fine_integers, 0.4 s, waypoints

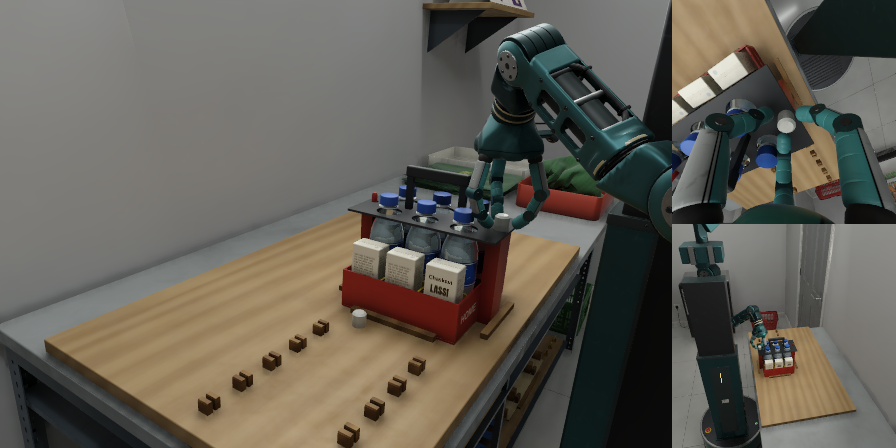R -65 -259 198, -2 3 -100, 85 53 0, 32, tips 0 -24 152, 22 13 152, -21 12 152. Base. Camera 689 -18 434, -76 -56 -32, -60 80 3
-6511,-25878,19789,-15131,-27166,-338,3235,0,-2358,15206,2182,1260,15208,-2134,1232,15183,0,0,0

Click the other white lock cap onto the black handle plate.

-6142,-26149,22501,-15016,-27231,-348,3428,0,-2491,15221,2298,1338,15197,-2239,1246,15195,5,0,-2
